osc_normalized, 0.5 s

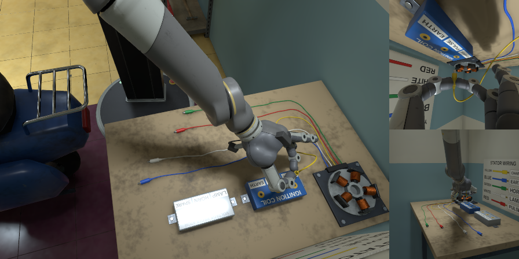R 652 489 109, 38 70 -60, -89 46 -3, 4, tips 0 -14 158, 30 94 177, 0 13 162, -30 106 171. Camera 824 208 674, -47 6 -88, 5 100 4

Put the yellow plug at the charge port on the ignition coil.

[0.059, 0.139, -0.136, 0.042, -0.011, -0.020, 1.00, 0.000, -0.014, 0.016, 0.000, -0.011, 0.002, 0.000, 0.020, 0.028, 0.000, 0.000, 0.000]
